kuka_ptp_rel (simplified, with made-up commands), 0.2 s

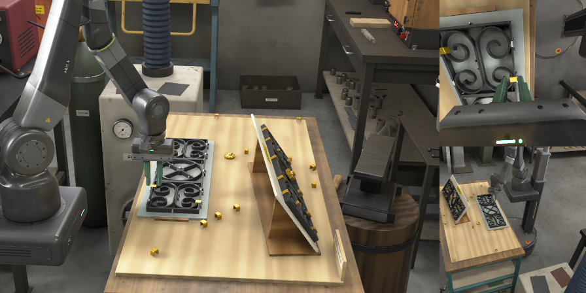R joints -38 32 118 -1 30 -52, 354 146 55, 0 -1 -100, -100 -1 0, 20. Torso joints 501. Base. Camera 577 -1251 858, -3 90 -44, 100 4 3

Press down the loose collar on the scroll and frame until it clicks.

PTP_REL {A1 0.95, A2 0.90, A3 -1.19, A4 -0.01, A5 0.27, A6 -0.95}
